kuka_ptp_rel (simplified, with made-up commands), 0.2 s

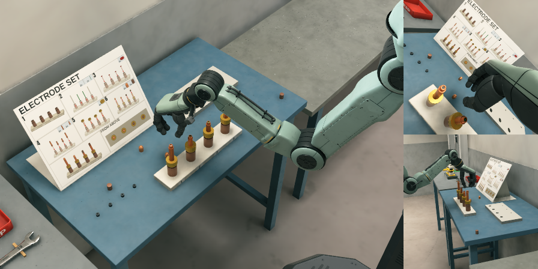R joints -17 19 102 -4 -84 5, 654 185 134, 0 -1 -100, 98 20 0, 26, tips 19 34 149, 31 79 149, 8 79 150, -13 49 80. Torso joints 734. Base. Camera -164 1037 1402, 43 -52 -74, -77 -63 0

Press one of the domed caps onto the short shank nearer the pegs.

PTP_REL {A1 2.16, A2 0.48, A3 -2.72, A4 6.64, A5 2.40, A6 -8.91}
GRIP(26.1)
